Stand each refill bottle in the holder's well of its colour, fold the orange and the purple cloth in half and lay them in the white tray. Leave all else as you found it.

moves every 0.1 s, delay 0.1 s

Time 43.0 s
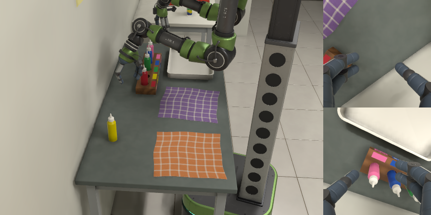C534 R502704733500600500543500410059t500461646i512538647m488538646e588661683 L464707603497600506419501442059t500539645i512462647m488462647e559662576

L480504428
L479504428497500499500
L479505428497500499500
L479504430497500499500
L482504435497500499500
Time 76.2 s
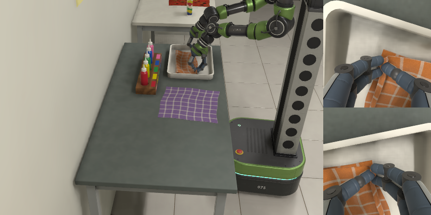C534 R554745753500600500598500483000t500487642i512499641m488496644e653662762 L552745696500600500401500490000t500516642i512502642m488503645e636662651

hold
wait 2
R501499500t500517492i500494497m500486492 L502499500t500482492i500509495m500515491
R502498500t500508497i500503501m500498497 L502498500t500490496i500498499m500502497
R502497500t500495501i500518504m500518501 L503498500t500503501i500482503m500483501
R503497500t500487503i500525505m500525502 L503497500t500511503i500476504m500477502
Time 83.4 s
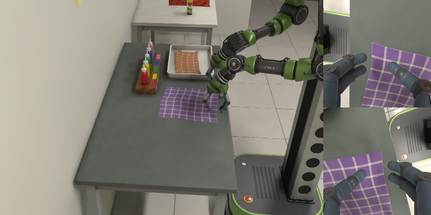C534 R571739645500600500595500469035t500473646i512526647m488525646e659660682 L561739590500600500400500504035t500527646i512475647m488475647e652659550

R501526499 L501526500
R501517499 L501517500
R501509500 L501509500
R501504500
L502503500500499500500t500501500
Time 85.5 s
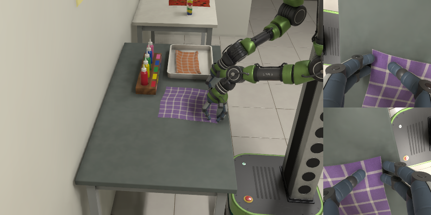C534 R572747645500600500595500469025t500472645i512517647m488510647e657660681 L562747590499600500400499503024t500527645i512488647m488484646e650659551

Rm500495500 Lm500505500
Rm500495500 Li500506499m500505500
Rm500495500 Lm500505500
Rm500494500 Lt500501501i500505500m500505500
Ri500493499 Li500504501
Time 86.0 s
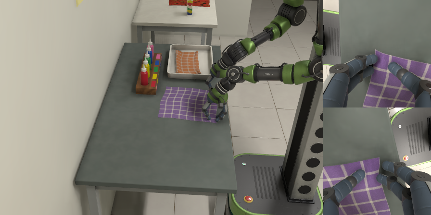C534 R572747645500600500595500469022t500471645i512517647m488504647e657660681 L562747590499600500400499503019t500527645i512493646m488488647e650659551

Rt500505499i500494498m500496498 Li500504500m500506499
Rt500516496i500486495m500490494 Li500505500m500506499
Rt500525491i500480491m500484490 Lm500506499
Rt500526490i500482492m500483490 Lm500505500
Rt500519492i500487494m500486492 Lm500504500
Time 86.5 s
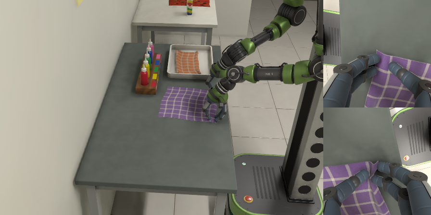C534 R571747645500600500595500469001t500482643i512505643m488495643e657660681 L562747590499600500400499503016t500528645i512495648m488494646e650659551

Ri500493497 Lm500504500
Ri500494498m500485492 Lt500490497i500510496m500506497
Rt500518492 Lt500480493i500517491m500512493
Lt500472488i500522487m500517489
Lt500477490i500516490
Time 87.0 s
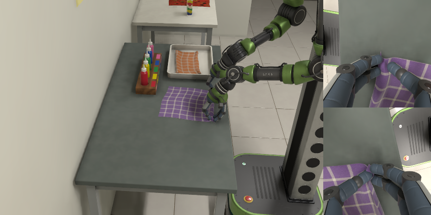C534 R571748645500600500595500470000t500484642i512497640m488496644e657660681 L562747590499600500400499503003t500522644i512503645m488502644e650659551

Lt500481492i500515492m500512494
hold
hold
R500493501 L501494500
R499484501 L500485500t500481492
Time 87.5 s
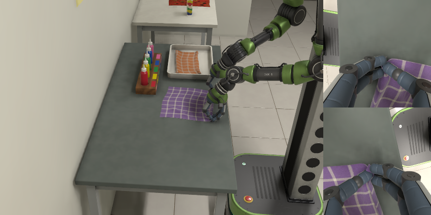C534 R571748645500600500595500470000t500484642i512497640m488496644e657660681 L562747590499600500400499503000t500518642i512506643m488505643e650659551

R498467501i500494497 L499468501m500512493
R496451501 L497451501t500484493
R496439502 L496438501i500510494m500513493
R495432502 L495431502
R494429502 L494428502500500499500
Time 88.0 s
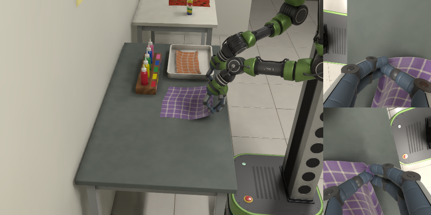C534 R570731645500600500595500469000t500484642i512497640m488496644e661659682 L560731590500600500400500503000t500514641i512509642m488505643e653658550

R492427502 L493428502t500484493i500510493
R491427502 L492428501
R491427502 L491427501m500514492
R490427502 L490427501
R490429502 L489428502
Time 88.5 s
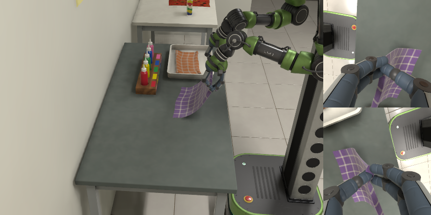C534 R566702646499600500595500469000t500484642i512497640m488496644e658660680 L557702591500600500400500503000t500513641i512509642m488505644e650659552

R490434502 L490434502
R492443502 L491443501
R494456501 L494456501
R496469501 L496470500
L499482500
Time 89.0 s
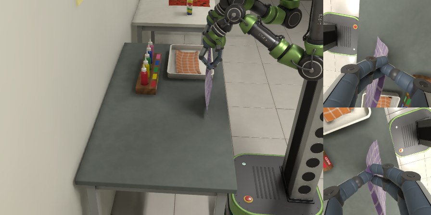C534 R562679647500600500595500470000t500484642i512497640m488496644e649661675 L553679592500600500400500503000t500513641i512509642m488505644e640661557

hold
R501497500 L501496500
hold
R501499500
hold
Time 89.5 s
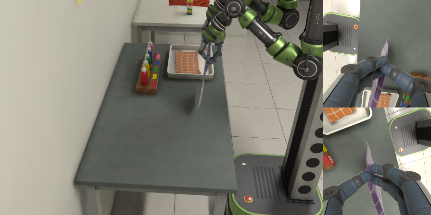C534 R562676647500600500595500469000t500484642i512497640m488496644e647662674 L553676592501600500400501503000t500513641i512509642m488505644e638661558

hold
hold
R502499501
hold
hold
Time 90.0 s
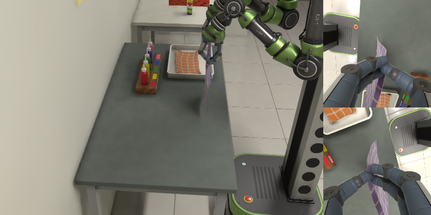C534 R562676647500600500595500469000t500484642i512497640m488496644e647662674 L553676592501600500400501503000t500513641i512509642m488505644e638661558

R501499501
hold
hold
hold
hold
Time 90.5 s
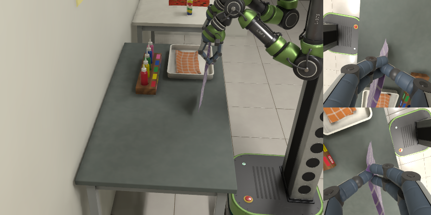C534 R562676647500600500595500469000t500484642i512497640m488496644e647662674 L553676592501600500400501503000t500513641i512509642m488505644e638661558

hold
hold
hold
hold
hold
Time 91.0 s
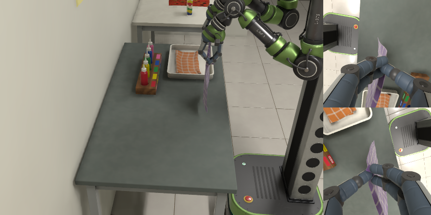C534 R562676647500600500595500469000t500484642i512497640m488496644e647662674 L553676592501600500400501503000t500513641i512509642m488505644e638661558

hold
B500499500
B500495500
B500488500
B499478501
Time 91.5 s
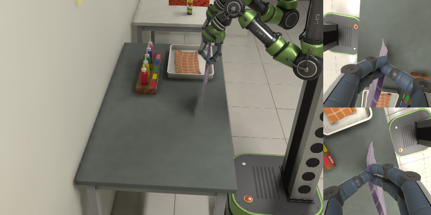C534 R562676648500600500595500469000t500484642i512497640m488496644e647662676 L553676592501600500400501503000t500513641i512509642m488505644e638661560

R502500504500500500500 B499469501
B499460501
B499453502
B499447502
B499442502
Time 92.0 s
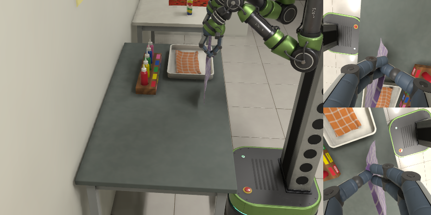C534 R565676669500600500595500470000t500484642i512497640m488496644e650662699 L555676613501600500400501502000t500513641i512509642m488505644e641661583

B499438502
B499435502
B498434502
B498435502
B498436502
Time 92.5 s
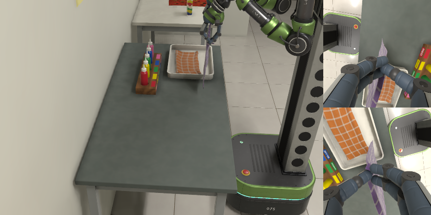C534 R568676703500600500596500471000t500484642i512497640m488496644e653662734 L559676647501600500400501501000t500513641i512509642m488505644e646661618

B499439502
B499443502
B499449502
B499455502
B499463501
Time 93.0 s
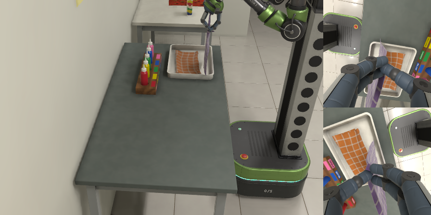C534 R571676734500600500596500472000t500484642i512497640m488496644e656662764 L563676678501600500400501501000t500513641i512509642m488505644e649661648

B499472501
B500481501
B500489500
hold
hold
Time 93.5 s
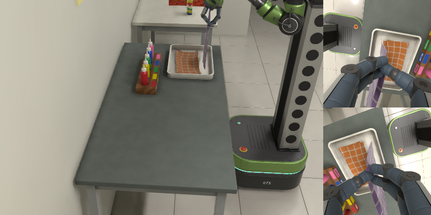C534 R572676745500600500596500472000t500484642i512497640m488496644e657662774 L564676689501600500400501500000t500513641i512509642m488505644e650661657

hold
hold
hold
hold
hold
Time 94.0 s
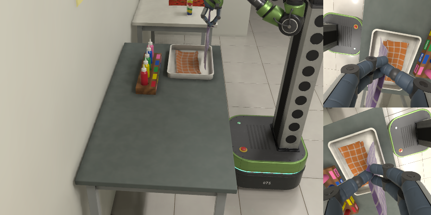C534 R572676744500600500596500472000t500484642i512497640m488496644e657662773 L564676689501600500400501500000t500513641i512509642m488505644e650661657

hold
R495503502500499500500 L496503502500499500500
R487507506500498500500 L489508506500498500500
R474514512500497500500 L478515513500497500500
R463520516500496500500 L468522517500496500500
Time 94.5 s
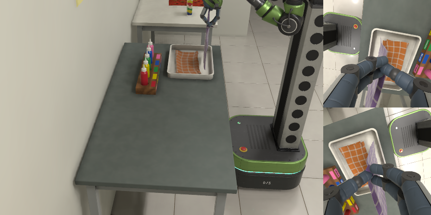C534 R570677746500600500596500473000t500484642i512497640m488496644e656662773 L562678690501600500400501499000t500513641i512509642m488505644e648662658

R455527517499496499500 L460529517500496499500
R452532515499496498500 L457534514500496497500
R453537511499498496500 L457538509500497496500
R455540507499499495500 L458540506501499494500
R456542505499500494500 L458541503501500494500
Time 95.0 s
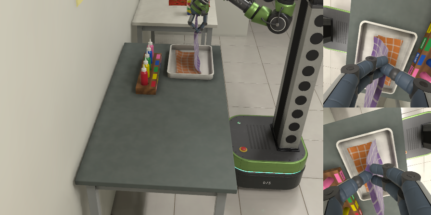C534 R552689751504600499597496478000t500484642i512497640m488496644e644661769 L546690696505600500400505494000t500513641i512509642m488505644e634661664

R457542504498500494500 L458541503501500494500
R456543504498500494500 L458541502501500494500
R456543504498500493500 L458541503501500494500
R457543503498500493500 L459540502500500494500
R459541503499500494500 L460539502500500494500
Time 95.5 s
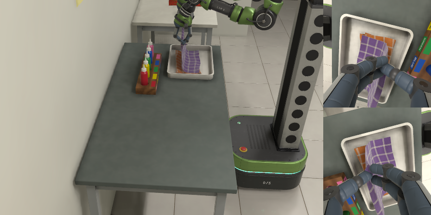C534 R534707753514599497596485478000t500484642i512497640m488496644e626658766 L529707697515599501401515495000t500513641i512509642m488505644e618658670

R466534502499500495500 L467532502500500495500
R475525502499500497500t500518492 L476524501
R485514501 L487513501501500498500
R494506501
hold
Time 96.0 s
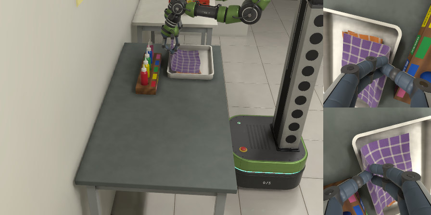C534 R522718754520598495595479478000t500484642i512497641m488496644e614654765 L518718698521598501402521495000t500513641i512509642m488505644e606653672

hold
R501499500500500500500
hold
hold
hold
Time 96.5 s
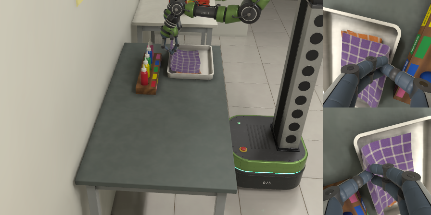C534 R522719754520598495595479478000t500484642i512497641m488496644e613654765 L518719698521598501402521495000t500513641i512509642m488505644e606653672

R501499499
hold
hold
hold
R507501500501500502500 L507502500500499502500
R516504501501500504500 L516505501499499504500
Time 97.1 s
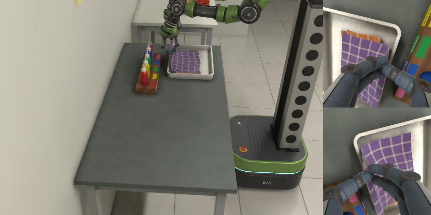C534 R522719754520598495595480478000t500484642i512497641m488496644e614654765 L518719698521598501402521495000t500513641i512509642m488505644e606653672

R531510502502500508500 L531510502499499508500
R543514503502499511500 L544514503499499511500
R551518503503499512500 L552518503499499513500
R553521502502499511500 L554521502499499512500
R548524501502499509500 L549524501499500510500
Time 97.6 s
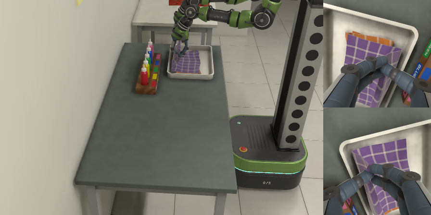C534 R538725755507600499597493479000t500484642i512497641m488496644e636660768 L533725699507600500401507493000t500513641i512509642m488505644e627660667

R542526501502500507500 L542526501500500507500
R537528500501500505500 L537528500500500505500
R534529500 L534529499
R532529499 L532530499
R530529499 L530530498
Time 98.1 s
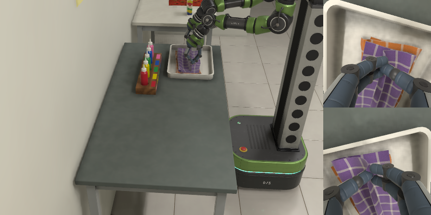C534 R552736755500600500598500479000t500484642i512497641m488496644e652662771 L548736699500600500400500493000t500513641i512509642m488505644e641662662

R525524499 L525525498
R518518499 L519519498
R511511499 L511511499
hold
hold
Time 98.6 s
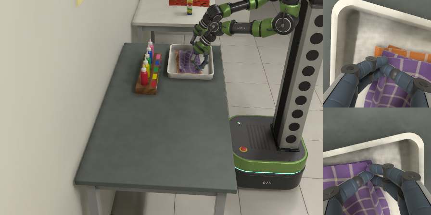C534 R559743754500600500598500479000t500484642i512497641m488496644e656662772 L555743698500600500400500493000t500513641i512509642m488505644e645662660

hold
hold
Rm500485492 L502499500i500510494m500513492
R502498500t500509497i500505502m500498498 L502498500t500494497i500497499m500501497
Rt500491502i500525506m500522503 L502498500t500512503i500478504m500481502
R503497500t500479503i500537506m500536503 L503497500t500525504i500456504m500459503
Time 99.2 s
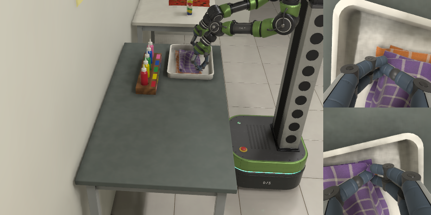C534 R560743754500600500598500479000t500485642i512503643m488499644e656662772 L555743698500600500400500493000t500513641i512504643m488502643e645662659

R503497499t500474503i500533504m500536502 L503497500t500528504i500460504m500460503
R503496499t500482502i500524501m500526501 L503496500t500519502m500472501
R503493499i500512500m500515500 L503493500t500507500i500486499m500486499
R503490499t500499500m500507500 L503489501m500495500
R504484499i500502500 L503484501i500497500
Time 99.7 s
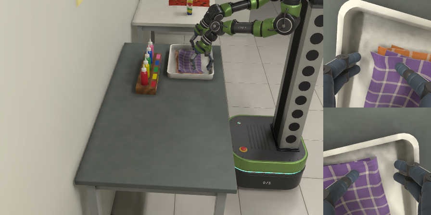C534 R560741754500600500598500479059t500461646i512538647m488537647e658661772 L556741699500600500400500493059t500539645i512463646m488463646e646662659

R504478499 L503478501
R503471500 L503471500
R503464500 L503463499
R505452499 L505451495
R507443498 L507441491500501500500
